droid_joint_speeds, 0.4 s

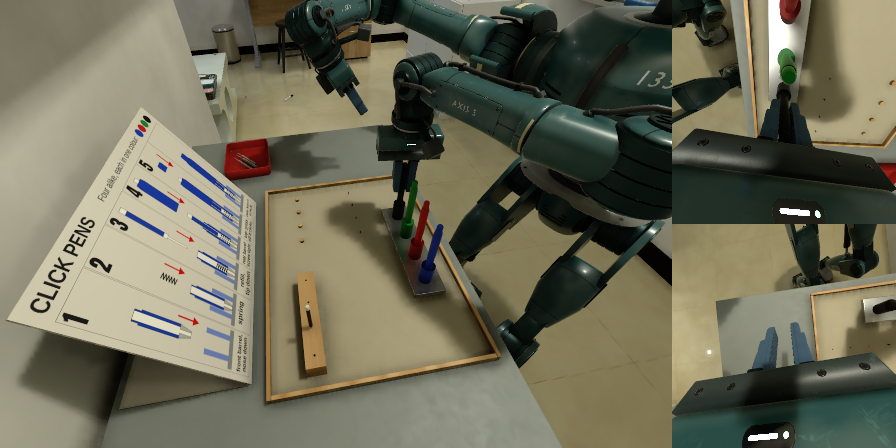R joints 127 68 -121 98 -54 115 -131, 334 -364 180, -51 14 -85, 29 96 -1, 20. L joints 98 -11 -90 77 98 -91 -33, 378 -147 109, 0 1 -100, 85 -52 0, 13. Torso joints 256. Base. Camera 737 209 503, -34 -61 -72, -85 52 -3

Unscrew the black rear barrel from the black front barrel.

[0.00, 0.00, 0.00, 0.00, 0.00, 0.00, 0.00, 0.82, 0.07, 0.00, -0.07, 0.00, 0.09, 0.08, 2.05, 0.92, 0.001, 0.000, 0.000, 0.000]
